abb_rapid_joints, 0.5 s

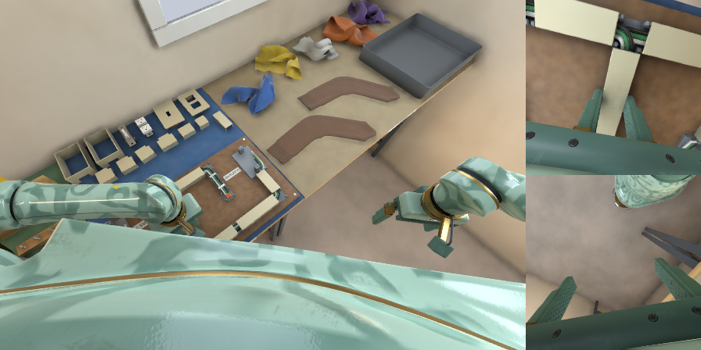R joints 58 71 -94 129 -146 83 -140, 277 -299 114, -1 0 -100, 0 100 0, 110. L joints 29 57 -81 126 62 -89 147, 215 228 31, -1 -1 -100, -72 69 0, 30. Torso joints 467. Base. Camera 92 8 644, 45 6 -89, 14 -99 0
T_ROB_R: MoveAbsJ [58.2,71.2,-93.7,129.1,-146.4,83.4,-139.9], vmax, fine, tool0;
T_ROB_R: g_MoveTo 110.0;
T_ROB_L: MoveAbsJ [28.6,56.9,-81.0,126.2,61.8,-89.2,146.6], vmax, fine, tool0;
T_ROB_L: g_MoveTo 29.9;
Set_torso [467.4];
Set_base [0.0,0.0,0.0];

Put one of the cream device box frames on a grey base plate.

T_ROB_L: MoveAbsJ [29.2,57.6,-80.7,128.0,63.1,-90.8,147.7], vmax, fine, tool0;
T_ROB_L: g_MoveTo 40.9;
